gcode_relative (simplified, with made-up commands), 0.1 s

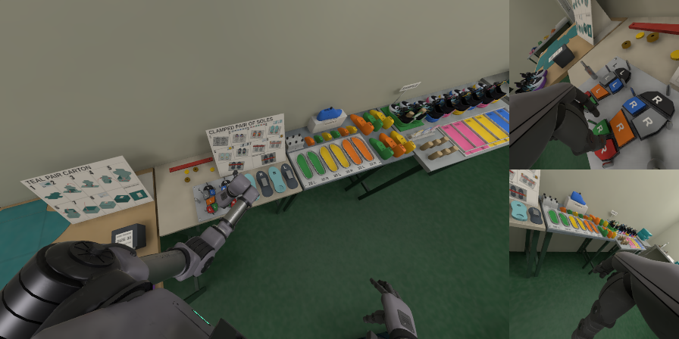R 296 -373 251, 0 0 -100, 100 0 0, 96, tips 15 -12 123, 26 105 124, 5 106 125, -16 106 122, -40 102 103. L 351 294 56, 6 -7 -100, 75 -65 10, 19, tips 15 -23 125, 23 -70 126, 5 -43 74, -11 -40 66, -27 -37 59. Base. Head 32 64. Camera 213 33 949, 37 23 -90, 53 -85 0

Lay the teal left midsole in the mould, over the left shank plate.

T2 G91 G1 X2.4 Y0.4 Z8.9 A1.1 B0.8 C-0.2 S18.6
